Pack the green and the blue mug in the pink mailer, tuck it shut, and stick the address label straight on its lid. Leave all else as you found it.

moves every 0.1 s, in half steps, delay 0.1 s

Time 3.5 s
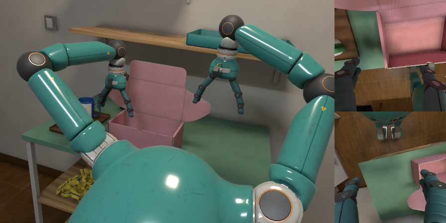C523 R549573453500600500412500547126t500425646i512574647m488574647e605545413 L460606500500600499588500453126t500575645i512426647m488426647e410555446

hold
B500501500
B499504500
B497508500
B496513500
B495517500
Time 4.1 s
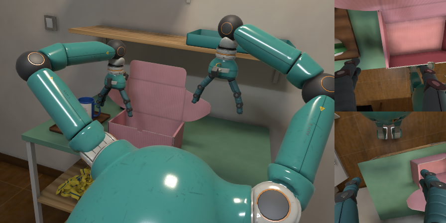C523 R546573453500600500412500547126t500425646i512574647m488574647e602545413 L457606501500600499588500453126t500575645i512426647m488426647e406555447

B493521500
B492524500
B492527500
B491530500
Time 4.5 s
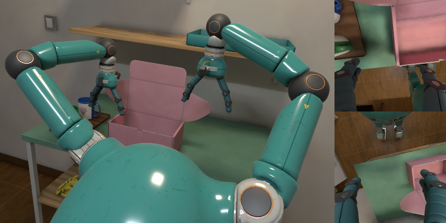C523 R537573455500600500412500547126t500425646i512574647m488574647e591545415 L448606503500600499588500453126t500575645i512426647m488426647e396555449

B490532500
B489534500
B489536501
B489537501
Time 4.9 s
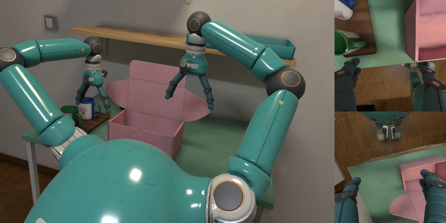C523 R520573458500600500412500547126t500425646i512574647m488574647e576545418 L430606506500600499588500453126t500575645i512426647m488426647e380555451

B488537500
B488537500
B488537500
B489537500
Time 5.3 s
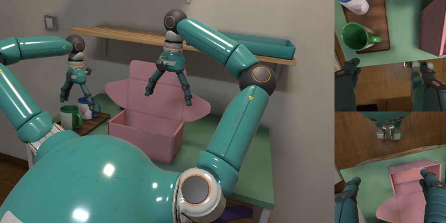C523 R503573461500600500412500547126t500425646i512574647m488574647e559545422 L413606509500600499588500453126t500575645i512426647m488426647e363555454

B489536500
B490534500
B490531500
B491528500
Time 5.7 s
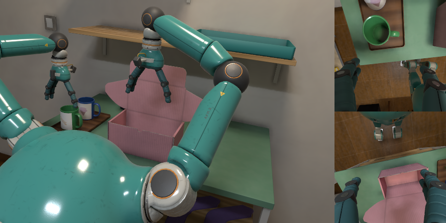C523 R489573464500600500412500547126t500425646i512574647m488574647e543545425 L399606512500600499588500453126t500575645i512426647m488426647e348555458

B492526500
B493523500
B494519500
B495515500
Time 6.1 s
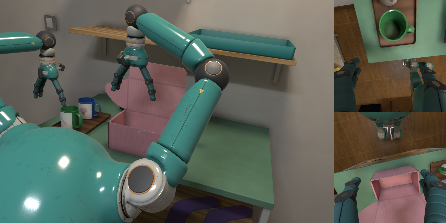C523 R477573467500600500412500547126t500425646i512574647m488574647e533545427 L387606514500600499588500453126t500575645i512426647m488426647e337555460

B497511500
B498507500
hold
hold
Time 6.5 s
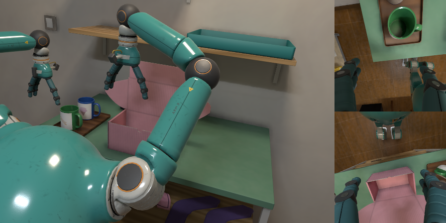C523 R473573467500600500412500547126t500425646i512574647m488574647e529545427 L384606515500600499588500453126t500575645i512426647m488426647e334555460

hold
hold
hold
hold
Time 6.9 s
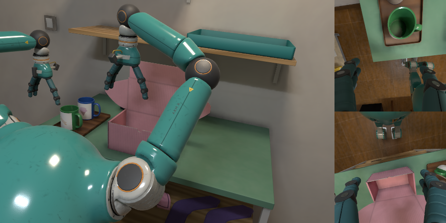C523 R474573467500600500412500547126t500425646i512574647m488574647e529545427 L384606515500600499588500453126t500575645i512426647m488426647e334555460

hold
L497500502500496500500
L493502504501490497500e491512504
L492504505499484496500e484520505
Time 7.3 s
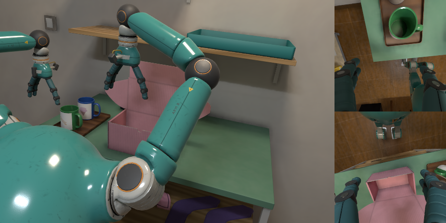C523 R474573467500600500412500547126t500425646i512574647m488574647e529545427 L383606515500600499590499456126t500575645i512426647m488426647e333556460

L490506507499480496500e484522508
L488508510499476496500e482526509
L488508510498470494500e480532513
L489512512498468494500e479536516
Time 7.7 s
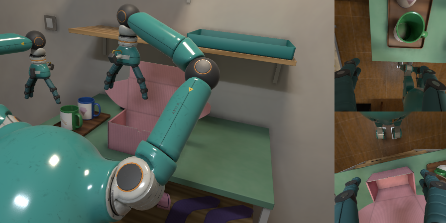C523 R473573467500600500412500547126t500425646i512574647m488574647e529545427 L381608517505600499597495477126t500575645i512426647m488426647e329562462

L493514514498466494500e481540522
L497516517496462493500e486542526
L502516518494462494500e491540530
L508516519495462496500e495542537
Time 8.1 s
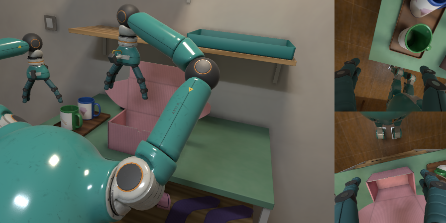C523 R473573467500600500412500547126t500425646i512574647m488574647e529545427 L381611521510600498600490501126t500575645i512426647m488426647e326571468

L513516520494460499500e500540540
L520514520496460501500e507536543
L526510521497462502500e512530544
L530506521498464504500e517524544
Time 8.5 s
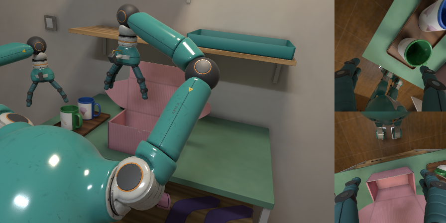C523 R473573467500600500412500547126t500425646i512574647m488574647e529545427 L385614525510599498595491530126t500575645i512426647m488426647e327579477

L532502520499464506500e523516542
L534498519502464506500
L534494516504466507500
L534488516505468508500e532502534
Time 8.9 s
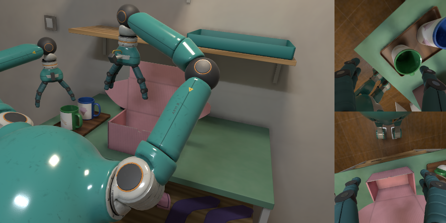C523 R473573467500600500412500547126t500425646i512574647m488574647e529545427 L393614530505600502582495556126t500575645i512426647m488426647e332581486

L533482514507468507500e530494531
L532478512510468508500e532484527
L528480510510474508500e528484520
L523480509509478506500e525486517
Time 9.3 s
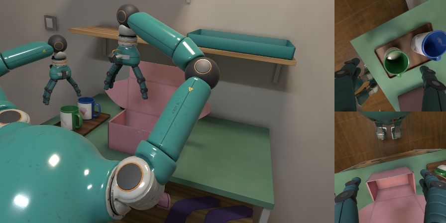C523 R474573467500600500412500547126t500425646i512574647m488574647e529545427 L399609532498600509569495572126t500575645i512426647m488426647e339579492

L519482507508480505500e520486513
L516484506508484505500e514486507
L510486505507488503500
L507490503506490501500
